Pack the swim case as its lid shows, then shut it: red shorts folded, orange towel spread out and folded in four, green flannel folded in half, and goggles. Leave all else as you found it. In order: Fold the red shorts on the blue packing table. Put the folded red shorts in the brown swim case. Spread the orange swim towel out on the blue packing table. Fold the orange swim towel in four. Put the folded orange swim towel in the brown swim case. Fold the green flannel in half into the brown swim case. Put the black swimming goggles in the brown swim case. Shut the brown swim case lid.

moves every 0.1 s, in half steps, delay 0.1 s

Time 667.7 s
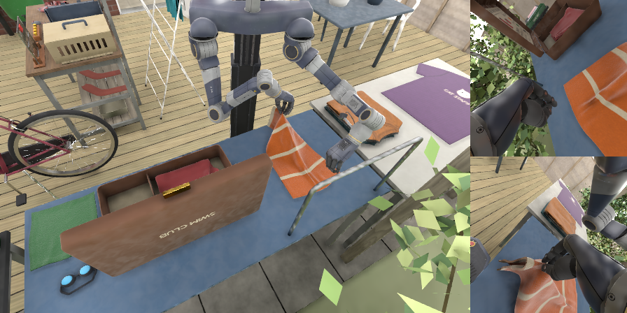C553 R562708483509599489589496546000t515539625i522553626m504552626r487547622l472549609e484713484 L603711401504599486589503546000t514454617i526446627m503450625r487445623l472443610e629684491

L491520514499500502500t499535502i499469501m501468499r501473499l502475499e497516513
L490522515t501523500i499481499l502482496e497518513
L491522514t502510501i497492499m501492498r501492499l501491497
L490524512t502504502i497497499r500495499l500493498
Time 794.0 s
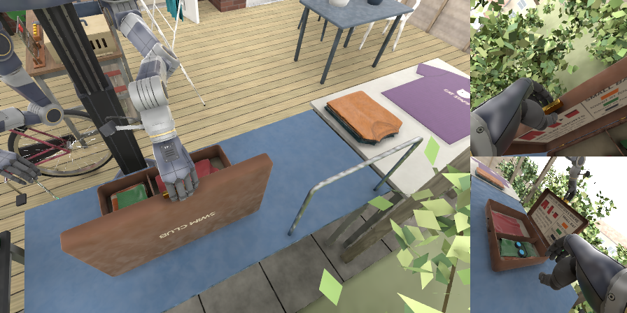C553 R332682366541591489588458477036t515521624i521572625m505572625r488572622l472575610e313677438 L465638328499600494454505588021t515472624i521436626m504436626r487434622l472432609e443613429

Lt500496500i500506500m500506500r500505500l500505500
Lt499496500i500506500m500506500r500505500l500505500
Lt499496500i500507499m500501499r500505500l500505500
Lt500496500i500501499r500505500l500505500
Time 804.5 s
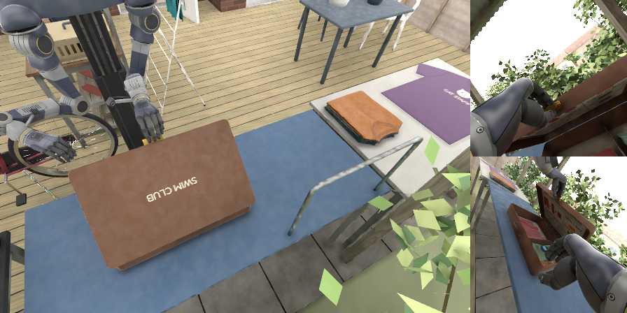C553 R338702403541591490588458477036t515521624i521572625m505572625r488572622l472575610e319697474 L430666395531568434469573561005t515466624i521447625m504446625r487447622l472445609e380690506

Le450476488
Le448470488
Le446466487
Li499509497r501506497e449462487
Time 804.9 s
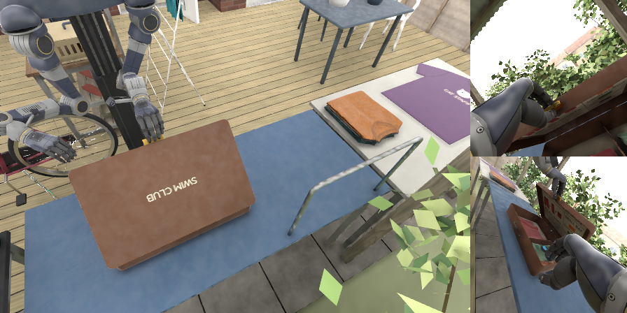C553 R338702403541591489588458477036t515521624i521572625m505572625r488572622l472575610e319697474 L430666395531568434469573561005t515466624i521447625m504446625r487447622l472445609e369684504

Le453462485
Le454460483
Le457458483
Le461458484
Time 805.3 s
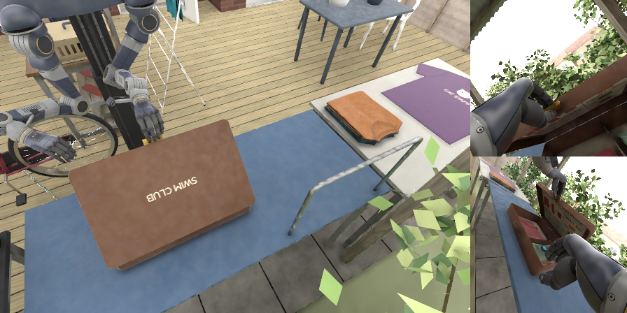C553 R338702403541591490588458477036t515521624i521572625m505572625r488572622l472575610e319697474 L430666395531568434469573561005t515466624i521447625m504446625r487447621l472445609e360675501

L499500502e464458484
L498506506497500500500e481482498
L496516512496502499500e504514521
L492524519494502498500
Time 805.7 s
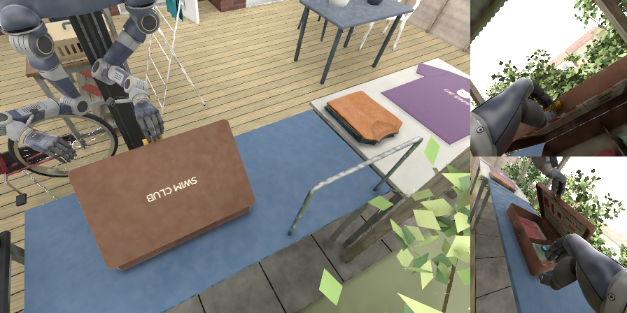C553 R337702403541591490588458477036t515521624i521572625m505572625r488572622l472575610e319697474 L429667395531567433469574560005t515466624i521447625m504446625r487447621l472445609e356672501

L490532525493500497500
L489538527490500497500
L487540528490500497500
L487544528491500495500
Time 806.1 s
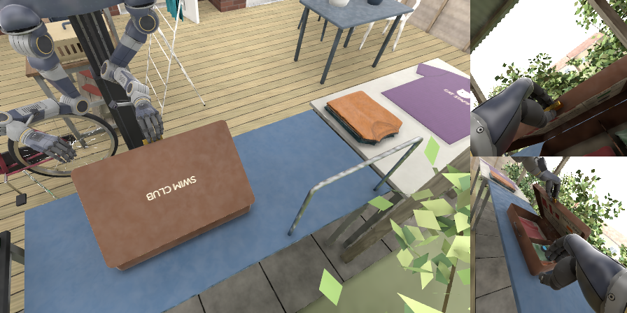C553 R337702403541591490588458477036t515521624i521572625m505572625r488572622l472575610e319697474 L427674401533562428472579555005t515466624i521447625m504446625r487447621l472445609e362681515

L487544526489500494500
L488544524491500495500
L488546524490500497500
L490546522490500497500
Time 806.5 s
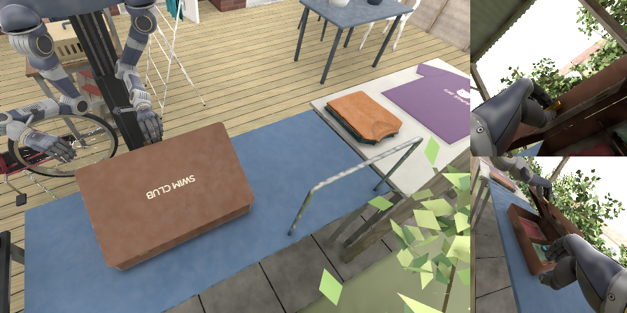C553 R337702403541591490588458477036t515521624i521572625m505572625r488572622l472575610e319697474 L424683406535555424475584548005t515466624i521447625m504446625r487447621l472445609e370687530

L491546521491500495500
L492546519491498495500e541516536
L492548519491498495500r501504498e540514530
L492548516491500495500e534510522
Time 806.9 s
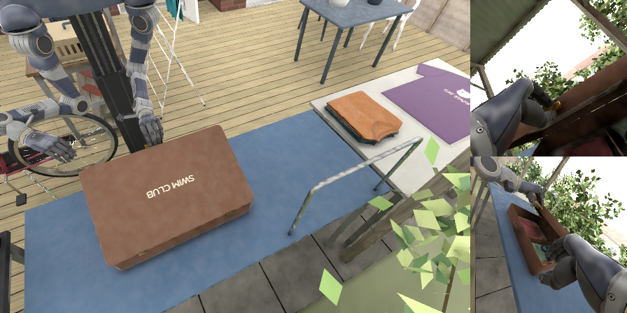C553 R337702403541591490588458477036t515521624i521572625m505572625r488572622l472575610e319697474 L421693411538547420478588542005t515467624i521447625m504446624r487447621l472445609e379691538

L493546515488500496500e528508513
L494546513490500497500
L496542512491500495500
L497540510491500495500
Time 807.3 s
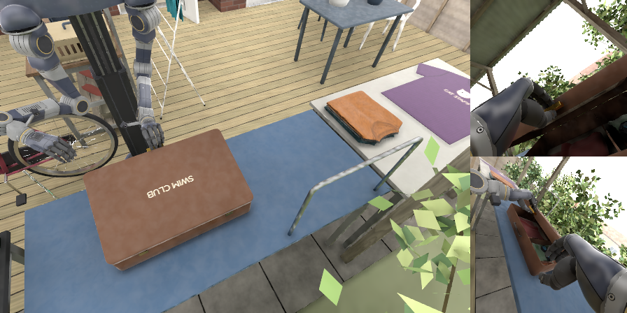C553 R338702403541591490588458477036t515521624i521572625m505572625r488572622l472575610e319697474 L420703414539539417482592534005t515467624i521447625m504446624r488447621l472445609e384692540

L497540510491500495500
L497540507493500497500
L498536506493500497500
L499532504494500498500
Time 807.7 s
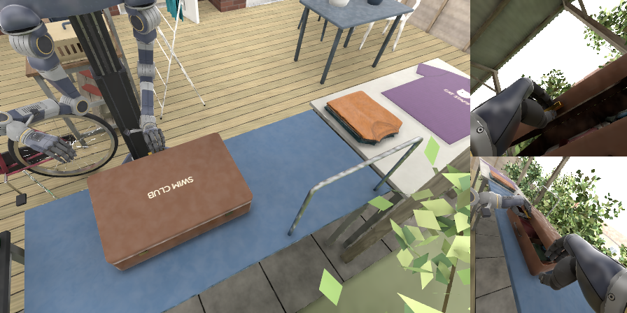C553 R337702403541591490588458477036t515521624i521572625m505572625r488572622l472575610e319697474 L419712416541532414485595528005t515467624i521447625m504447624r488447621l472445609e389694538

L499528504494500498500
L499524502494502498500i499508497r500503499
L499520502
L500512500499500502500
